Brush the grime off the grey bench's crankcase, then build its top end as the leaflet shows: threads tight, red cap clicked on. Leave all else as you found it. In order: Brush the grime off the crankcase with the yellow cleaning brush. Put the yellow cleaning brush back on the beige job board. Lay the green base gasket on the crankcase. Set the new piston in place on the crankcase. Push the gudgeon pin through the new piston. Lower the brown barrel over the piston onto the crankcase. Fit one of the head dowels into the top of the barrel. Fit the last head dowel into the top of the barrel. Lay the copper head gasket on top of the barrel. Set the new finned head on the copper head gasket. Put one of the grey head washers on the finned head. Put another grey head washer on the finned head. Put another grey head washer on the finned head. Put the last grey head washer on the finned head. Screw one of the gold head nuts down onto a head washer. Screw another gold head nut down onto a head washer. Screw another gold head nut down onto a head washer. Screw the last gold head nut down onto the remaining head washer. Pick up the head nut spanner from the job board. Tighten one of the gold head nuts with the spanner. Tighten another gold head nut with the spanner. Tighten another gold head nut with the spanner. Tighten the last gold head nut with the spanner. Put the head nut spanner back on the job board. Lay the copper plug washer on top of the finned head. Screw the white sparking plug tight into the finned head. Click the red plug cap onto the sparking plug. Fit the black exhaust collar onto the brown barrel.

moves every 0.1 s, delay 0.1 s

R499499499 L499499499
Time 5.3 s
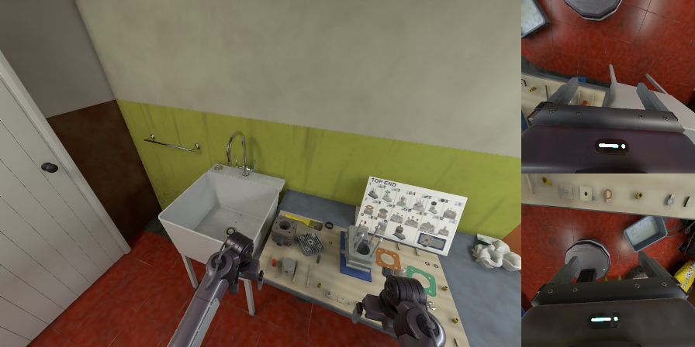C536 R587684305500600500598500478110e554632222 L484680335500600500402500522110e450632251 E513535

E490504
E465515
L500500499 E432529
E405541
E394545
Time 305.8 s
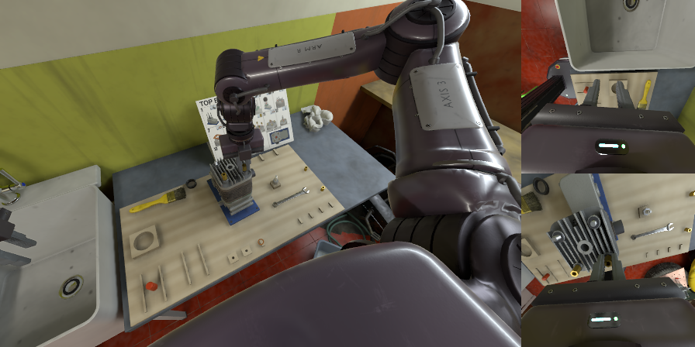C553 R487618346500600500596500526012e557528332 L371614282500600500464500593030e378526210 E472552

hold
R502499499500500500510
hold
hold
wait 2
R501500500
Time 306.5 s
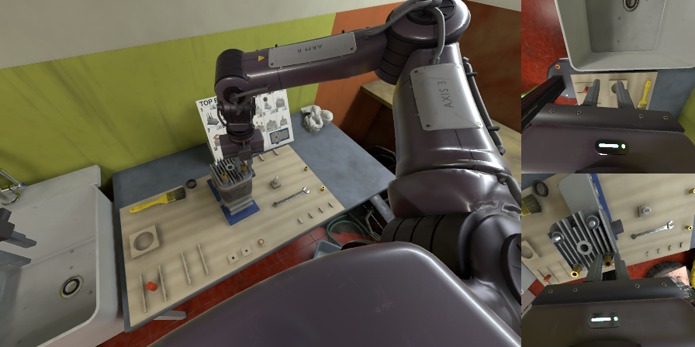C553 R487618346500600500597500526022e557528332 L371614282500600500464500593030e378526210 E472552

R501500500500490500500
R501500499499468500500
R501499499500451500500
R501499499500445500500e495490497
R502499499500443500500
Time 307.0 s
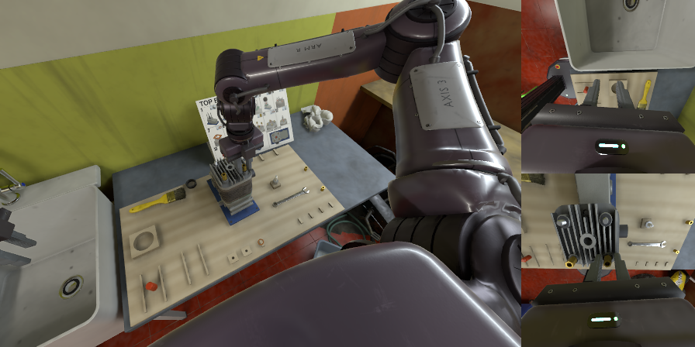C553 R487618346500600500577500564022e557527332 L371614282500600500464500593030e378526210 E472552

R501499499500443500500e494489497
R501500499500443500500
R501500500500443500500e493489496
R502500499500443500500
R501499499500443500500e497499500
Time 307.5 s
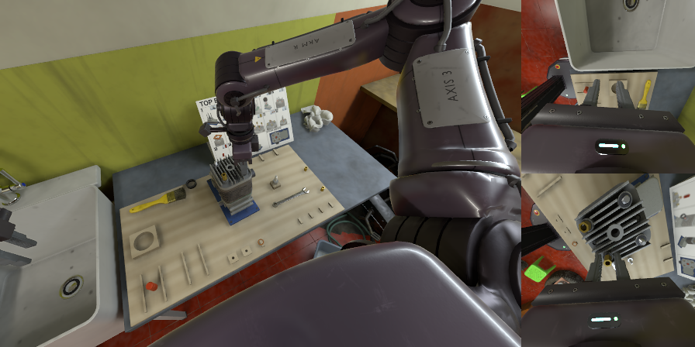C553 R487618346500600500468501595022e554519329 L371615282500600500464500593030e378526210 E472552

R501499499500443500500
R502500500500444500500e498502501
R502499500500444501500
R501499500500443501500e499502501
R501499499500443500500
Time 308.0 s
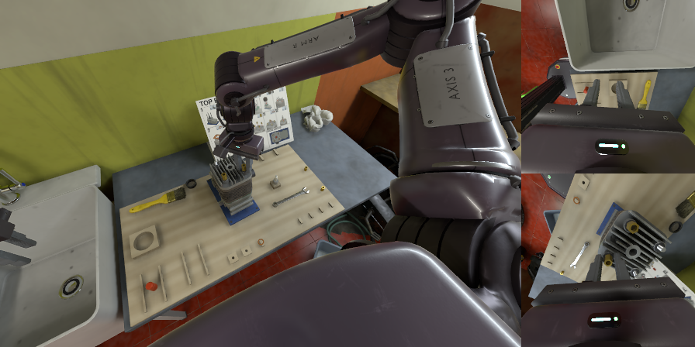C553 R487618346500600500404500526022e554520329 L371614282500600500464500593030e378526210 E472552

R502500499500443500500e496500500
R501499499500443500500e498502501
R501500499500443500500e498503502
R501500500500443500500e498502501
R502499500500443500500
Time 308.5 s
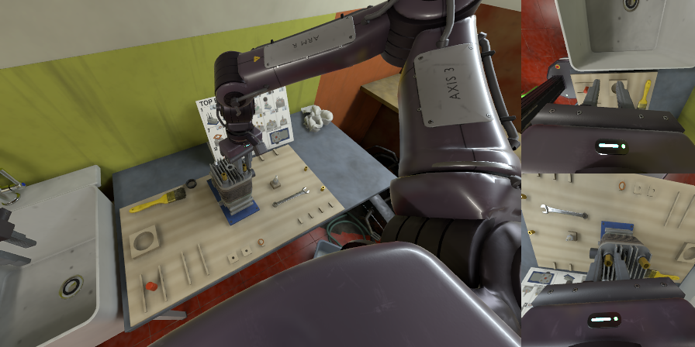C553 R487618346501600500432500426022e554520329 L371615282500600500464500593030e378526210 E472552

R502499499500444500500e499501501
R501499499500444501500
R501500499500443500500e499503502
R501499500500443500500
R502500500500452500478e498501500
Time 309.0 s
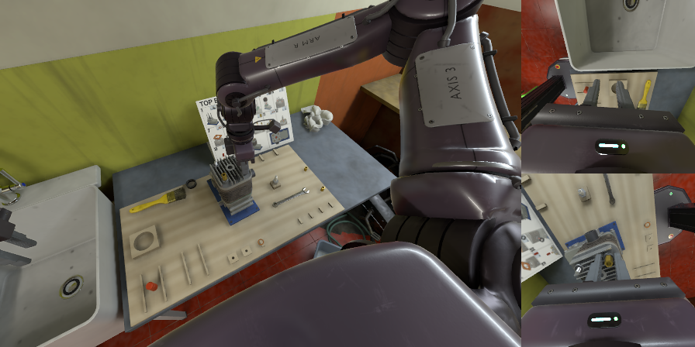C553 R487618346500600501534501406022e555520329 L371615282500600500464500593030e378526210 E472552

R501499499500474500500
hold
hold
hold
hold
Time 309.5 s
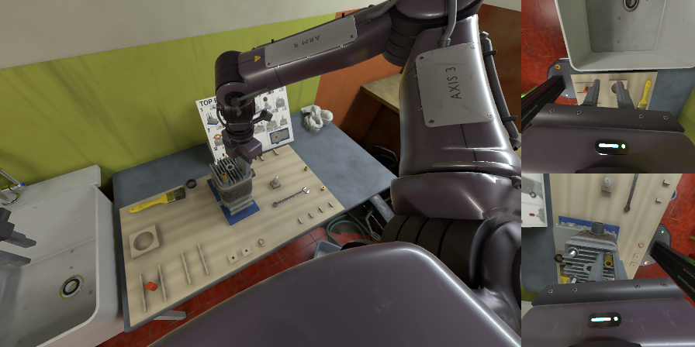C553 R487618346500600500571500430013e555519329 L371614282500600500464500593030e378525210 E472552

R501500500500509500500
R501500500500529500500
R501500500500546500500
R501500500500552500500
R501500500500554500500
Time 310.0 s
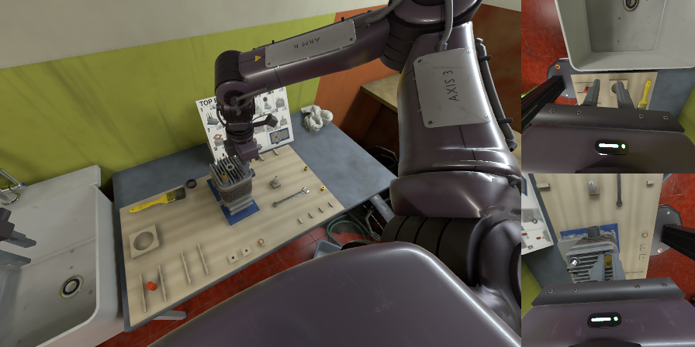C553 R487618346500600500529500404012e556523331 L370614282500600500464500593030e378526210 E472552

R501500500500554500500e500507503
R501500500501553500500
R501500501501554500500e498504502
R501500501500554500500e497499500
R501500501500553500500
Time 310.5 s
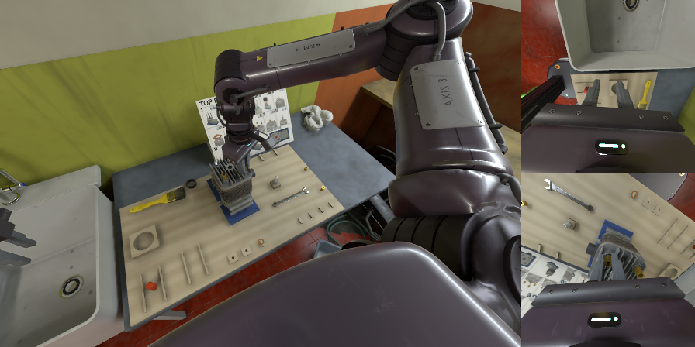C553 R487618346500600500433500426012e556526332 L370615282500600500464500593030e378526210 E472552

R502500501500553500500e497500500
R502500501500553500500
R502500501500553500500e498504502
R502500501500554500500e496498500
R502500501500554499500
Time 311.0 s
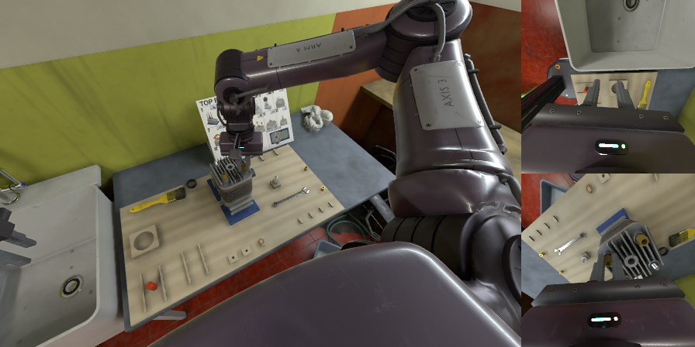C553 R487618346500600500402500518012e557526332 L370615282500600500464500593030e378526210 E472552

R502500501500553499500e497502501
R502500501500553500500e496497499
R502500501500553500500
R502500501500554500500e497501501
R503500501500554500500e496496499
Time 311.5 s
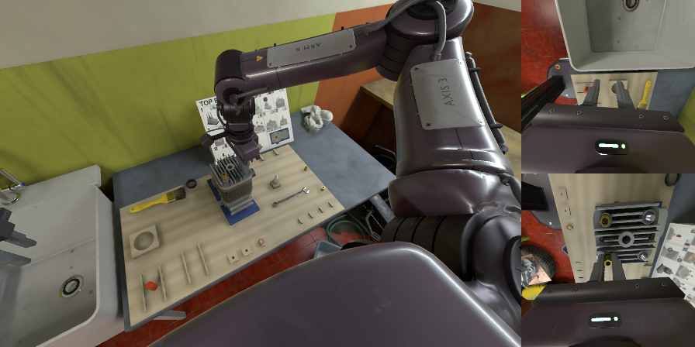C553 R487618346500600500464500593012e557527332 L371614282500600500464500593030e378525210 E472552

R503500500500554500500
R503500500500554500500e498503501
R502500500499546500500e496498500
R502500500500526500500
hold
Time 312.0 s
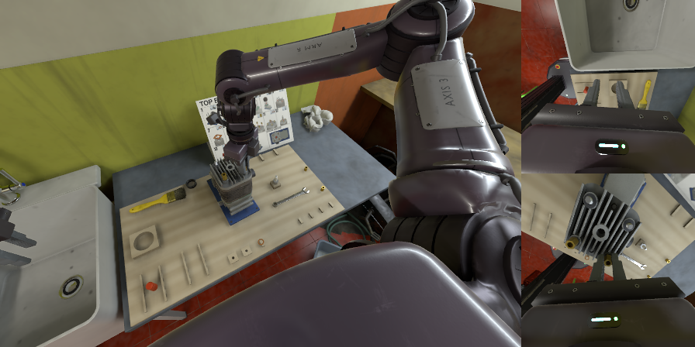C553 R487618346500600500548501588014e557526331 L371614282500600500464500593030e378526210 E472552

hold
hold
R502500501500501500510
hold
hold
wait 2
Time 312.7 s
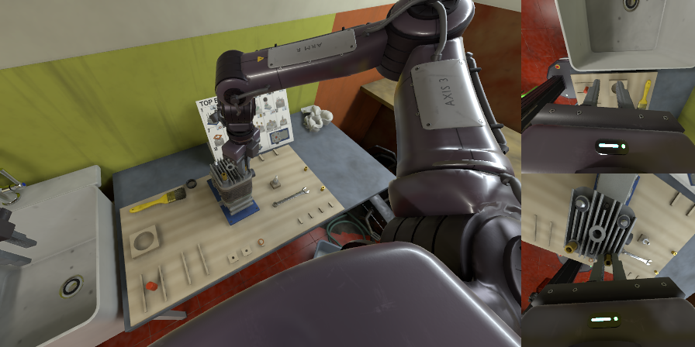C553 R487618346500600500554500584023e557526332 L370615282500600500464500593030e378526210 E472552

hold
R501497498
R501490498
R501481499500497500504e498487495
R501469499500491500500e497476490
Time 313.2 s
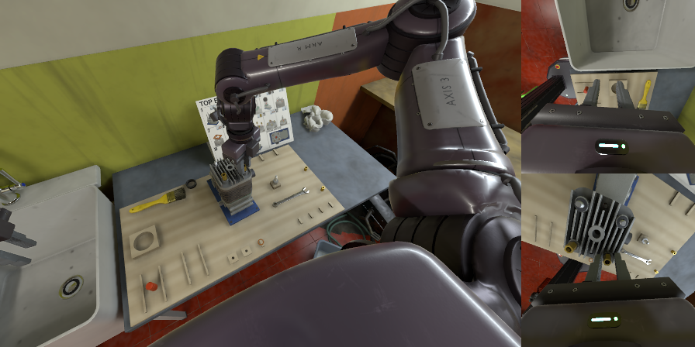C553 R487616346500600500554500584023e557523330 L371615281500600500464500593030e378526210 E472552

R505469500500481500500e501477489
R516486502500467500500e509488493
R527507505500457500500
R534521508500453500500
R537528509500452500500
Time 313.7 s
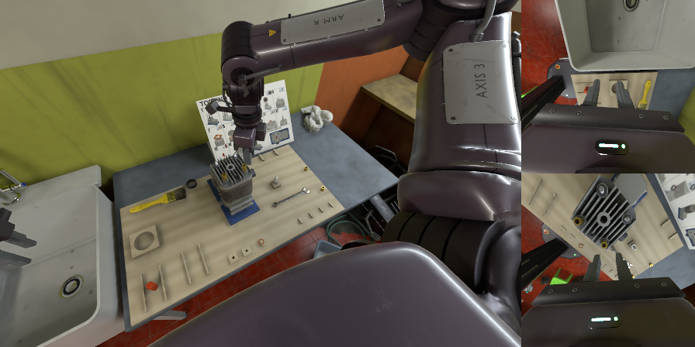C552 R493608347500600500509500600027e563517327 L371615282500600500464500593030e378526210 E472552

R537529509500452500500
R536529508500452500500e523522501
R536529507500452500500e526529501
R537529507500452500500e525528499
R537529508501452500500e522525497
